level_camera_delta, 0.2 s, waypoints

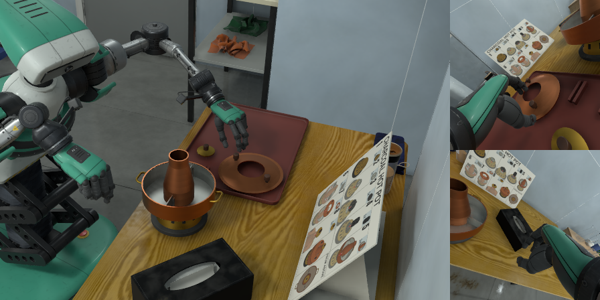R -238 794 908, 11 99 -2, 90 -11 -42, 11, tips 15 28 124, 15 66 125, 6 43 74, -10 41 66, -21 39 60. L 69 950 1340, 26 92 -29, -61 39 69, 58, tips 15 -11 125, 24 -83 126, 6 -83 125, -10 -40 66, -22 -39 60. Base. Camera 1017, 3 59 81, 100 -5 0

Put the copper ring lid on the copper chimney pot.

R500500500t500499500i500499500m500501500r500500500l500500500 L500503500500500500500t500501500i500500500m500500500r500500500l501500499 B500500500
